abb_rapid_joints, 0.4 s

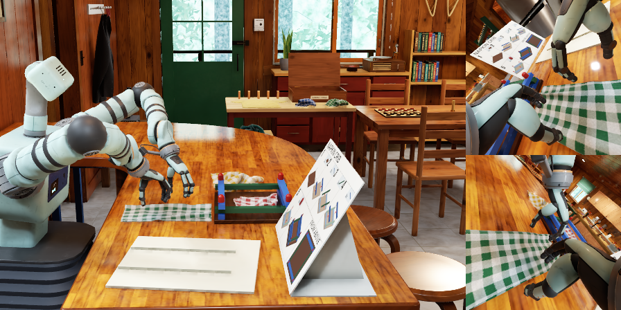R joints 119 61 -97 134 82 -55 92, 412 -28 1065, -3 7 -100, 80 60 2, 54, tips 13 6 104, 17 73 105, 4 73 105. L joints 113 66 -97 123 89 -49 67, 474 70 1060, -3 -6 -100, -78 62 -2, 55, tips 13 -6 105, 18 -73 105, 4 -73 105. Torso joints 262. Base. Camera 695 -1695 1626, -3 97 -24, 100 3 0
T_ROB_R: MoveAbsJ [118.8,60.6,-97.3,133.7,82.1,-55.4,91.5], vmax, fine, tool0;
T_ROB_R: g_MoveTo 54.2;
T_ROB_R: Set_thumb [12.8,5.8,104.4];
T_ROB_R: Set_index [17.5,72.6,105.0];
T_ROB_R: Set_middle [3.8,72.5,105.4];
T_ROB_L: MoveAbsJ [112.7,66.3,-97.0,123.4,89.4,-48.9,67.1], vmax, fine, tool0;
T_ROB_L: g_MoveTo 54.7;
T_ROB_L: Set_thumb [12.7,-5.7,104.8];
T_ROB_L: Set_index [17.6,-73.1,105.3];
T_ROB_L: Set_middle [3.6,-73.0,104.9];
Set_torso [262.1];
Set_base [0.0,0.0,0.0];

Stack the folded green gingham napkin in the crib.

T_ROB_R: MoveAbsJ [119.1,58.2,-98.0,132.6,80.0,-59.6,101.3], vmax, fine, tool0;
T_ROB_R: g_MoveTo 54.4;
T_ROB_R: Set_thumb [12.9,6.1,104.4];
T_ROB_R: Set_index [17.4,72.3,105.0];
T_ROB_R: Set_middle [3.8,72.8,105.4];
T_ROB_L: MoveAbsJ [115.1,66.0,-99.3,127.7,82.7,-54.1,85.6], vmax, fine, tool0;
T_ROB_L: g_MoveTo 55.2;
T_ROB_L: Set_thumb [12.9,-5.3,104.8];
T_ROB_L: Set_index [17.6,-73.3,105.3];
T_ROB_L: Set_middle [3.6,-73.2,104.9];
Set_torso [263.0];
Set_base [0.2,-0.2,0.0];
